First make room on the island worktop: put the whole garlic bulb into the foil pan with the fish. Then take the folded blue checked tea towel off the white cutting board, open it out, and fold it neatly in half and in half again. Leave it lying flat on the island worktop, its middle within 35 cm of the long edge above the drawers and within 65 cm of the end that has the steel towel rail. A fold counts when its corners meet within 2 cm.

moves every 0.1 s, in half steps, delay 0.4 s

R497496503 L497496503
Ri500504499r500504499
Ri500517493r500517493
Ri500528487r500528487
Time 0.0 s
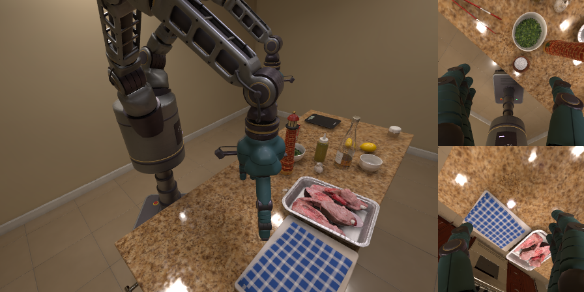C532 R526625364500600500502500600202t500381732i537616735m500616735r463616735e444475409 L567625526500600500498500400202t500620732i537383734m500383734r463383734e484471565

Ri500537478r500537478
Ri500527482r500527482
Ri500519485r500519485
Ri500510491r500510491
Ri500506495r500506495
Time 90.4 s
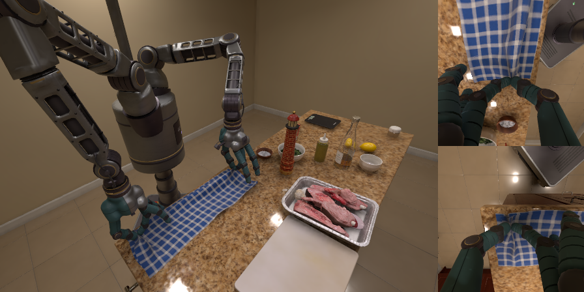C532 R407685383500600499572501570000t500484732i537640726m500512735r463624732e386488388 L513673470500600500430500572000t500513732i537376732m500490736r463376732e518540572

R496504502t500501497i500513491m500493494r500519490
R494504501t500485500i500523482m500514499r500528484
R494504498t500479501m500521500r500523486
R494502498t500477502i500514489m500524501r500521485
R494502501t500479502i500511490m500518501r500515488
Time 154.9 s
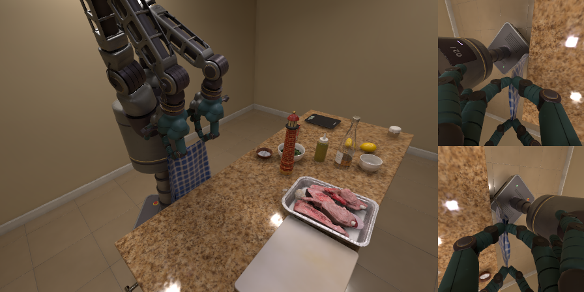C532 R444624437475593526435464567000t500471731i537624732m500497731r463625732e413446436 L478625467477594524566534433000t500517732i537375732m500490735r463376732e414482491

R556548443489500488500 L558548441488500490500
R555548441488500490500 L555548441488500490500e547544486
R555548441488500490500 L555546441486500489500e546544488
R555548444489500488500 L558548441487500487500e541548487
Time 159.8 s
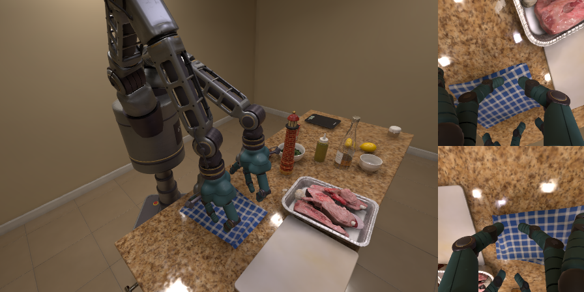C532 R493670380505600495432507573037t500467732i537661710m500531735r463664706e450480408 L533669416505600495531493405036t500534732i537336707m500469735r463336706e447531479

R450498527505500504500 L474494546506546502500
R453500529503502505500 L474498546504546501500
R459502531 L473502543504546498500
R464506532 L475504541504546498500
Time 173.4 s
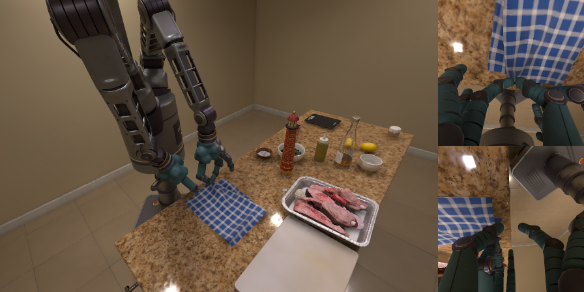C532 R455681446530588536432493573037t500466732i537661709m500531735r463664706e428496387 L483680454500600500437500422000t500525730i537376732m500497732r463376732e442495491

R500492459487502510500
R509498456484502513500
R515498456483502515500
R515498453482502513500
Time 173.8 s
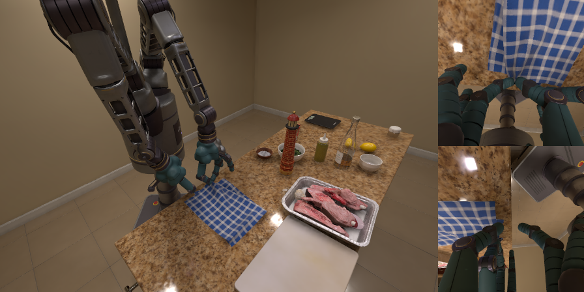C532 R453679442529589535432493573037t500466732i537661709m500531735r463664706e425494388 L483680454500600500437500422000t500525730i537376732m500497732r463376732e442495491

R514498454482502513500
R512498456482502513500
R510498465484502510500
R508496478488500508500
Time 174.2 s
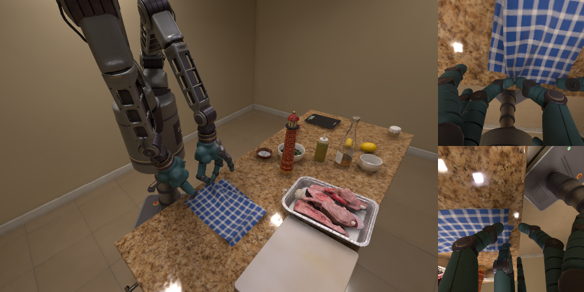C532 R455679432521595525434495575037t500466732i537661709m500531735r463664706e431488393 L483680454500600500437500422000t500525730i537376732m500497732r463376732e442495491

R503496490
R500496497496500502500
hold
hold
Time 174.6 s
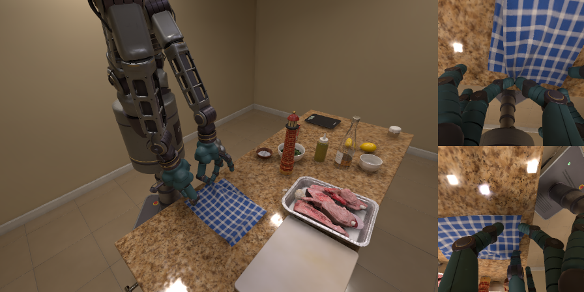C532 R457680423514598515435498576037t500466732i537661709m500531735r463664706e444484402 L483680454500600500437500422000t500525730i537376732m500497732r463376732e442495491

hold
R500506500
R500514500
R498520499500498500500
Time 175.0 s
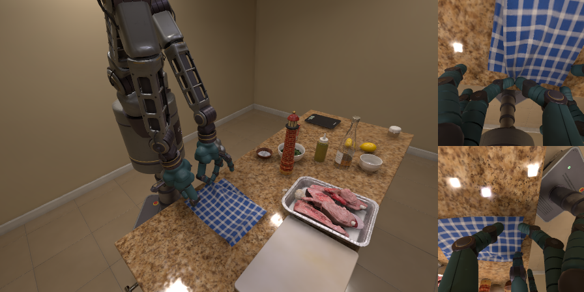C532 R457680421513598513435499576037t500466732i537661709m500531735r463664706e448483405 L483680454500600500437500422000t500525730i537376732m500497732r463376732e442495491

R498520499
R497516500
R499510502
R497508503
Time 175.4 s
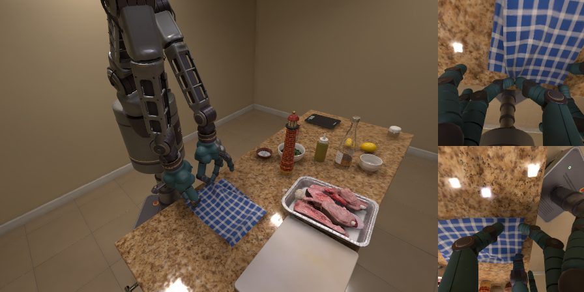C532 R457682421512598512435499576037t500466732i537661709m500531735r463664706e450485405 L483680454500600500437500422000t500525730i537376732m500497732r463376732e442495491

Rt500499501
hold
hold
Rt500503501i500503497m500495500
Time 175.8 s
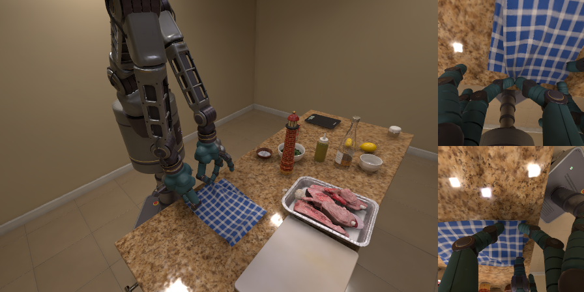C532 R458685421513598512434499575036t500467731i537661709m500531735r463664706e452488403 L483680454500600500437500422000t500525730i537376732m500497732r463376732e442495491

hold
Rt500504500
Rt500499500m500496500
Rm500496500
Rm500496501
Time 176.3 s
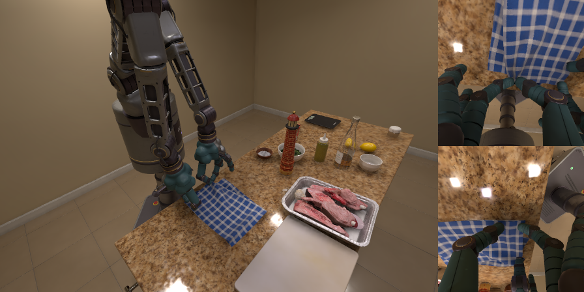C532 R458685420513598512434500575032t500468732i537661710m500529734r463664706e453488404 L483680454500600500437500422000t500525730i537376732m500497732r463376732e442495491

Rm500496501
Rt500498501m500496501
Rm500496501
Rm500496501
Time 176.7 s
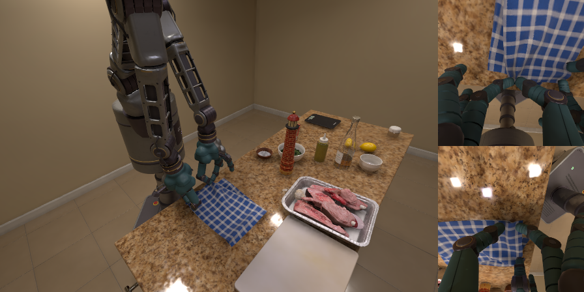C532 R458685420513598512434500575026t500469731i537660710m500524734r463664706e453488404 L483680454500600500437500422000t500525730i537376732m500497732r463376732e442495491

Rm500496500
Rm500495500
Rm500496500
Rm500496501
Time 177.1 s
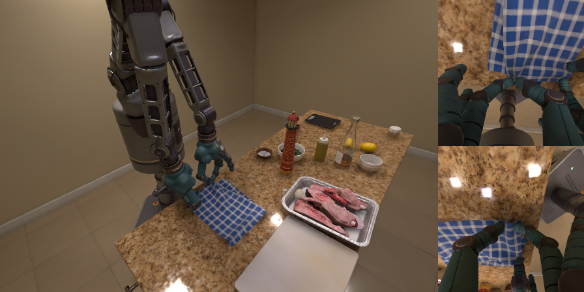C532 R458685420513598512434500575022t500468731i537660711m500518734r463664706e453488404 L483680454500600500437500422000t500525730i537376732m500497732r463376732e442495491

Rm500496501
Rm500496501
Rm500495500
Rt500502499m500496498r500500501
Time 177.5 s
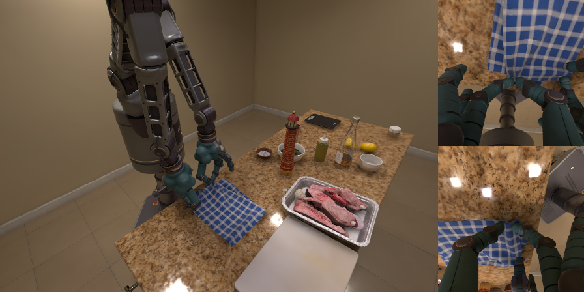C532 R458685420513598512434500575016t500468731i537660711m500513734r463664706e453488404 L483680454500600500437500422000t500525730i537376732m500497732r463376732e442495491

Rt500509498i500500499m500486494r500494505
Rt500516495i500495504m500478489r500490508
Rt500517495i500491507m500475488r500490508
Ri500492506m500476488r500490508
Rt500513496i500494504r500490507
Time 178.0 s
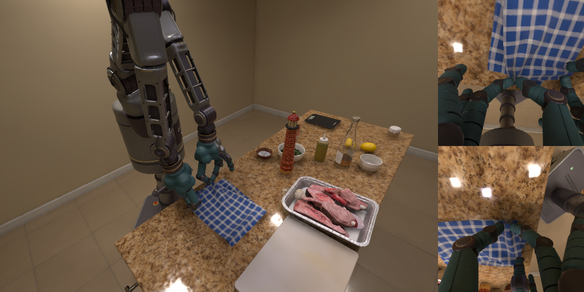C532 R458685421513598512434500575013t500467731i537660711m500509735r463664706e453488404 L483680454500600500437500422000t500525730i537376732m500497732r463376732e442495491

Ri500497502r500489507
Rr500489507
Ri500502498r500489507
Rr500489506
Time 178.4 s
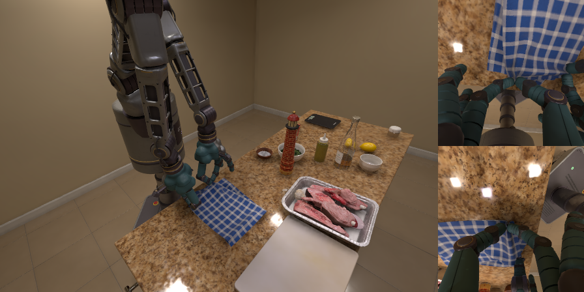C532 R458685420513598512434500575001t500473730i537646721m500502731r463653715e454488404 L483680454500600500437500422000t500525730i537376732m500497732r463376732e442495491

Ri500503498r500489506
Rr500489506
Rr500491504
hold
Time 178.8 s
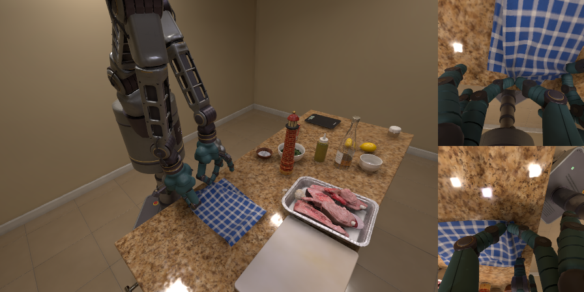C532 R458685420513598512434500575001t500473730i537639726m500502731r463640724e454488404 L483680454500600500437500422000t500525730i537376732m500497732r463376732e442495491

hold
hold
hold
hold
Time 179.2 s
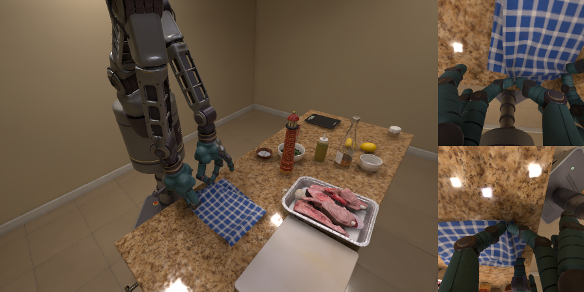C532 R458685420513598512434500575001t500473730i537637727m500502731r463627731e454488404 L483680454500600500437500422000t500525730i537376732m500497732r463376732e442495491

R496494505e486500492 L500490500
R496484505e477488494 L500482500
R496470502e463476496 L503472500500502500500
R497456500500500500500t500509497m500487494r500499501e450464498 L503466500
R500448500t500507498i500503498m500490496e437458498 L505458497500502500500
R504448495t500508497m500488494e429458499 L509456495500504500500
R510448488499500502500t500511497i500504497m500485493r500501500e417462495 L518448487500504500500
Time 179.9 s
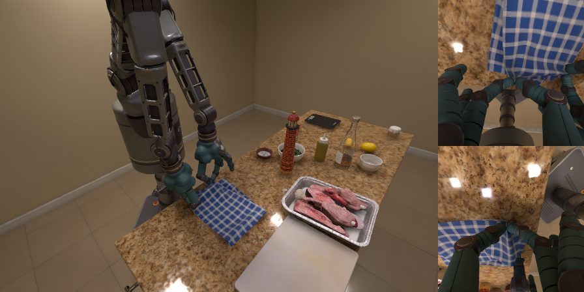C532 R458684420513598512434499575001t500473730i537638727m500502731r463624732e452487404 L484679454500600500437500422000t500525730i537376732m500497732r463376732e441494491

R514446483t500513496m500482491r500501500 L522442482502504501500
R515444481499500502500t500514495m500480489 L523438478500506500500
R515446478t500514495 L523440478500506500500
R515450481500500500500m500479489 L526442480501504498500
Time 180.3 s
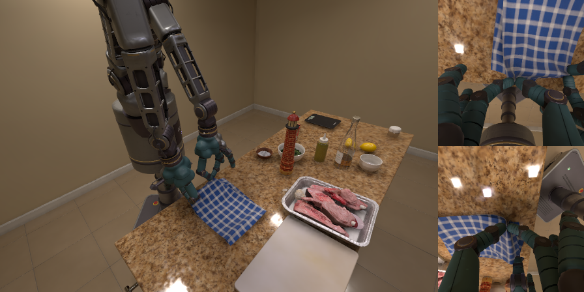C532 R458674419512599512434499575001t500473730i537638727m500502732r463623733e441477406 L485671453500600499436500424000t500525730i537376732m500497732r463376732e440489494

R514452483 L522444482501504498500
R510464488 L517456485500504500500
R506476492498500499500 L511472493
R503490500 L506488499
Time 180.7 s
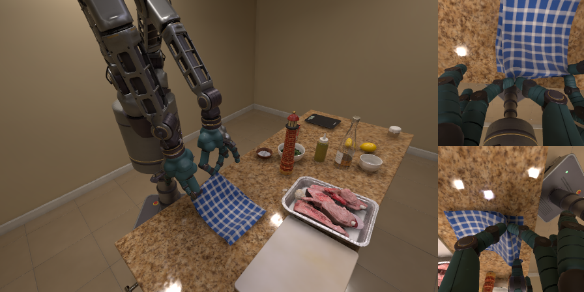C532 R462663415510599510434499575001t500473730i537635728m500502732r463624732e424469407 L490659448500600500433500426000t500525730i537376732m500497732r463376732e438484497

Rt500512496i500506496m500482491r500499500
Rt500513495m500480490
R497496500t500514495m500479489
Rr500501500
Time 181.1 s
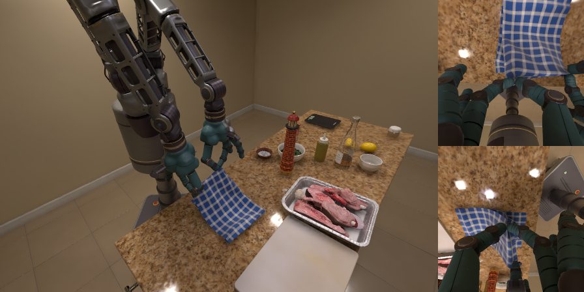C532 R464655411509599510434499575001t500473730i537635728m500502732r463624733e416465409 L494650444500600500431500428000t500525730i537376732m500497732r463376732e438482498

hold
Rt500512496m500483492
Rt500513496m500482491
Rt500515495i500506496m500479489 L497496503
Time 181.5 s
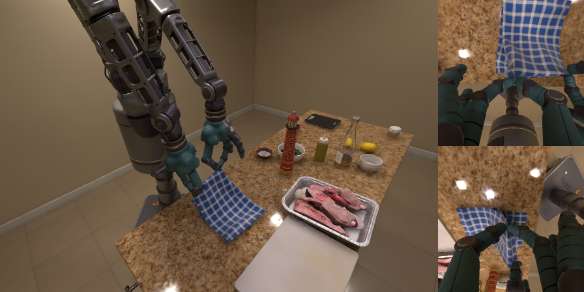C532 R464655411510599509434499575001t500473731i537636728m500502732r463623733e416464409 L495650444500600500431500428000t500525730i537376732m500497732r463376732e438482498

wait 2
Le516502505
Le536498516
Rt500514495 Le545498524
Rm500480490 L502496504e547498525
Rt500512496m500483492r500499500 Le548502526
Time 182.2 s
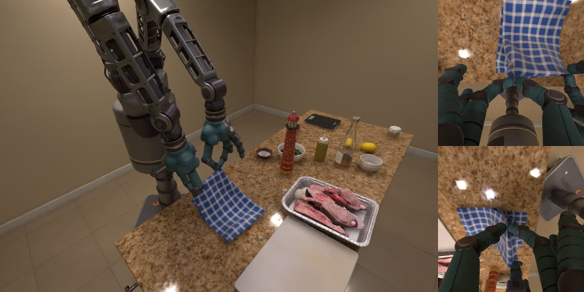C532 R464655411510599509434499575001t500474731i537636728m500502732r463624733e416464409 L495650444500600500431500428000t500525730i537376732m500497732r463376732e438482498

Rt500510497m500485493 Le550502527
Rt500512496m500482492 L499496504500500500500e548506526
Rt500514495m500480490 Le548506526
R496492502t500516494m500478488 L500490503e538506523
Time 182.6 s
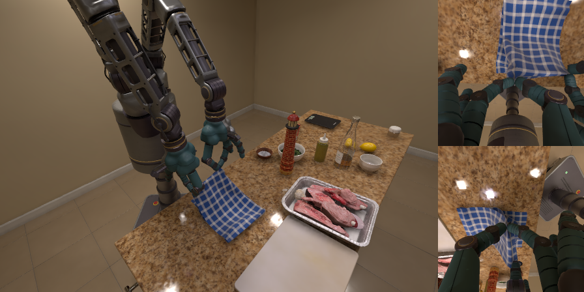C532 R465655411510599509434499575001t500474731i537636728m500502732r463624733e416464409 L495650444500600500431500428000t500525730i537376732m500497732r463376732e445480503

R497482500 L502480501e522500515
R498464499 L503462497
R501442496499502502500r500501500 L505438491500502500500
R501426496 L509420489
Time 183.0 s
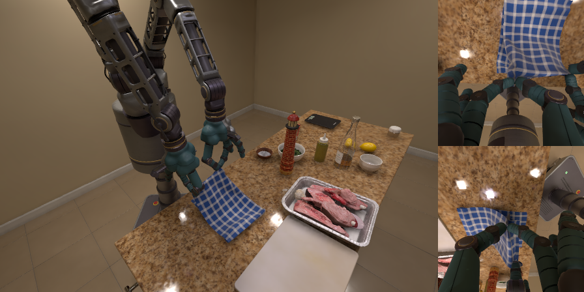C532 R464655411510599509434499575001t500473731i537636728m500502733r463623733e416464409 L495650444500600500431501428000t500525730i537376732m500497732r463376732e454480509

R502416494499500502500 L509410489500502500500
R502414494499500502500 L512408489
R502414494499500502500 L511408486500502500500
R502412494499500502500 L510406488
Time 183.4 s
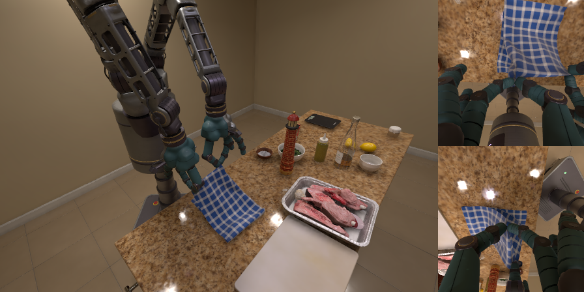C532 R465648411509599509434500575000t500473731i537636728m500502733r463624733e412460414 L496643443500600500430500428000t500525730i537376732m500497732r463376732e456477513

R500408497499500502500 L508402491500502500500
R497422500 L504418495
R496448502 L500446500
R497470500500500500500 L497470500
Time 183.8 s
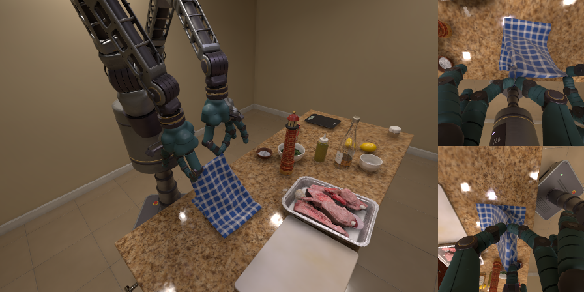C532 R466631409508599507435500576000t500473731i537636728m500502733r463624733e406449429 L499624440501600500429500429000t500525730i537376732m500497732r463376732e453470519

R497478497 L498476499
R494478501e486498504 L499476502498500499500
R495476503500500500500e483500502 L496474505
R495472506e482498503 L496474505
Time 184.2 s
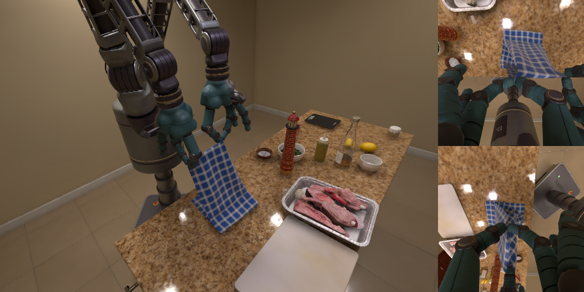C532 R466616409507600506435501576000t500473731i537636728m500502733r463624733e403441445 L500609438501600499429500430000t500525730i537376732m500497732r463376732e450465523

R493470505498500499500e484496507 L497474503
R495474503e489498507 L499474504
R496476502e489498507 L497472503
R492456504497500500500e475494521 L495454503500500497500
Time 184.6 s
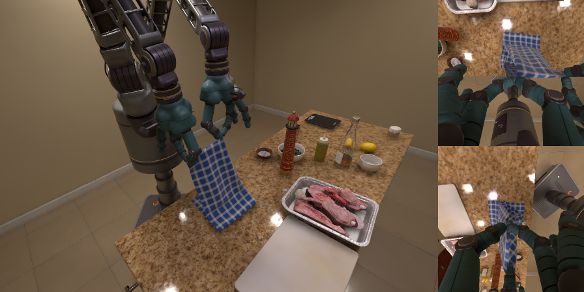C532 R466612408507600506434501575000t500473731i537636728m500502733r463624733e401440448 L500604437501600499429500430000t500525730i537376732m500497732r463376732e449463525

R489432507e457490540 L491432508498500496500
R486414512497500497500e447488553 L487412513495500496500
R482402513495500496500e436492557 L485400516495500496500
R483392512495500496500e425496552 L483390515497500495500
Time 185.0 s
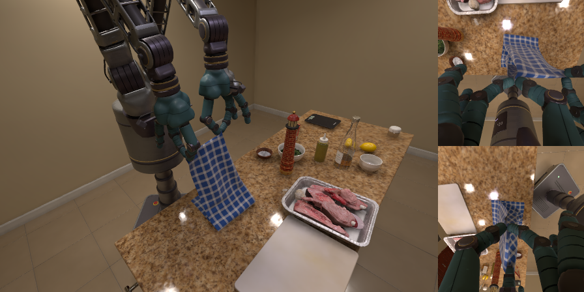C532 R466607408508600505434502575000t500473731i537636728m500502733r463624733e397439452 L500599437501600498429500430000t500525730i537376732m500497732r463376732e448462526

R484388510497500497500e415508539 L483388512498500496500
R482390509497502497500e408516521 L483388512497500497500
R482392509497500497500e406522509 L483390512497500497500
R484390510497500497500e408528496 L484388513497500495500
